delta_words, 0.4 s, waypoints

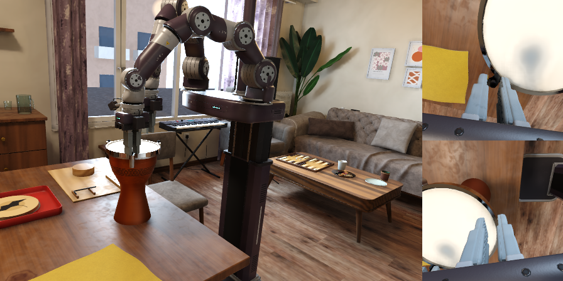R -220 255 1110, 0 100 -1, 62 1 78, 17. L -232 284 925, 0 100 1, 67 0 74, 18. Base. Camera 575, 2 24 97, 100 -8 0

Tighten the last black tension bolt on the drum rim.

R right 31 near 10 ccw 49 close 1 L right 0 ccw 51 B500500500
